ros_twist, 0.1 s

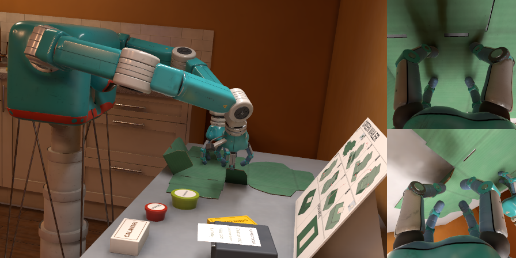R 579 -180 79, 4 50 -87, 4 87 50, 35, tips 0 -21 121, 28 0 123, 0 28 123, -28 0 123. L 522 44 15, 0 -1 -100, 75 66 0, 77, tips 0 45 123, 36 0 122, 0 -45 123, -45 0 123. Base. Camera 547 -1447 433, -7 98 -21, 99 9 9

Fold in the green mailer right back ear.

right_twist: {linear: {x: -0.005, y: -0.086, z: -0.020}, angular: {x: 0.00, y: 0.00, z: 0.00}}
right_gripper: {position: 0.040}
right_thumb: {thumb_x: 0.000, thumb_y: -0.010, thumb_z: 0.006}
right_index: {index_x: 0.000, index_y: 0.000, index_z: 0.000}
right_middle: {middle_x: 0.000, middle_y: 0.000, middle_z: 0.000}
right_ring: {ring_x: 0.000, ring_y: 0.000, ring_z: 0.000}
left_twist: {linear: {x: 0.000, y: 0.000, z: 0.000}, angular: {x: 0.00, y: 0.00, z: 0.00}}
left_gripper: {position: 0.075}
left_thumb: {thumb_x: 0.000, thumb_y: 0.000, thumb_z: 0.000}
left_index: {index_x: 0.020, index_y: 0.000, index_z: 0.000}
left_middle: {middle_x: 0.000, middle_y: 0.000, middle_z: 0.000}
left_ring: {ring_x: 0.000, ring_y: 0.000, ring_z: 0.000}
cmd_vel: {linear: {x: 0.000, y: 0.000}, angular: {z: 0.00}}
